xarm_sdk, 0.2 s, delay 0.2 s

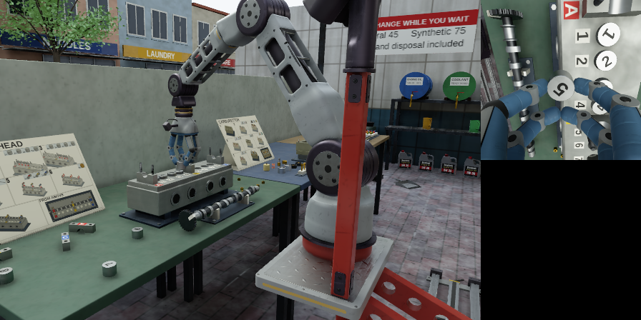R 859 -115 192, -1 0 -100, 100 -1 -1, 26, tips 18 -21 147, 18 22 147, -18 7 142, -18 -8 143. Base. Camera 63 796 441, 52 -83 -20, -85 -53 2
arm.set_servo_cartesian([858.9, -115.4, 191.9, -179.5, -0.2, 89.4])
arm.set_gripper_position(177)
arm.move_thumb(18.3, -20.7, 146.9)
arm.move_index(18.4, 21.6, 147.1)
arm.move_middle(-18.4, 6.7, 142.2)
arm.move_ring(-18.4, -8.0, 142.7)
base.move(0.0, 0.0, 0.0)

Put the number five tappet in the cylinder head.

arm.set_servo_cartesian([909.5, -210.0, 233.2, -179.6, 0.1, 89.4])
arm.set_gripper_position(76)
arm.move_thumb(18.3, -8.7, 142.9)
arm.move_index(18.4, 3.6, 141.1)
arm.move_middle(-18.4, 4.7, 141.3)
arm.move_ring(-18.4, -6.3, 142.4)
base.move(0.0, 0.2, 0.0)
